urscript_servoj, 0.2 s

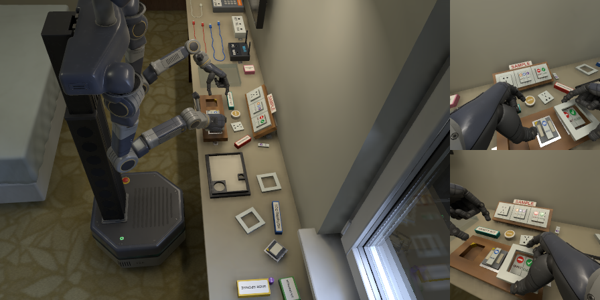R joints 19 -6 -48 99 4 -46 37, 406 64 72, -1 57 -82, 100 0 0, 56, tips 14 -2 125, 15 93 126, 6 45 63, -10 43 55, -22 42 51. L joints 41 1 -16 106 40 -81 -11, 435 202 125, 0 -53 -85, -100 0 0, 40, tips 15 -9 124, 15 -84 126, 6 -43 74, -10 -40 66, -22 -39 59. Torso joints 627. Base. Camera 252 -1131 1327, 11 63 -77, 99 -11 6
servoj([0.3241, -0.1121, -0.8382, 1.7286, 0.0703, -0.8115, 0.6526]) # right
rq_move(106) # right
set_thumb([0.014, -0.002, 0.125]) # right
set_index([0.015, 0.093, 0.126]) # right
set_middle([0.006, 0.045, 0.063]) # right
set_ring([-0.010, 0.043, 0.055]) # right
set_little([-0.022, 0.042, 0.051]) # right
servoj([0.7106, 0.0185, -0.2764, 1.8518, 0.7013, -1.4189, -0.1877]) # left
rq_move(149) # left
set_thumb([0.015, -0.009, 0.124]) # left
set_index([0.015, -0.084, 0.126]) # left
set_middle([0.006, -0.043, 0.074]) # left
set_ring([-0.010, -0.040, 0.066]) # left
set_little([-0.022, -0.039, 0.059]) # left
set_torso([0.627])
set_base([0.000, 0.000, 0.0000])

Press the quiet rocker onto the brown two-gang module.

servoj([0.3254, -0.1009, -0.8402, 1.7066, 0.0681, -0.7971, 0.6663]) # right
rq_move(145) # right
set_thumb([0.014, 0.014, 0.126]) # right
set_index([0.016, 0.077, 0.126]) # right
set_ring([-0.010, 0.043, 0.056]) # right
set_little([-0.021, 0.042, 0.051]) # right
set_little([-0.021, -0.039, 0.059]) # left
set_base([0.000, 0.000, 0.0003])
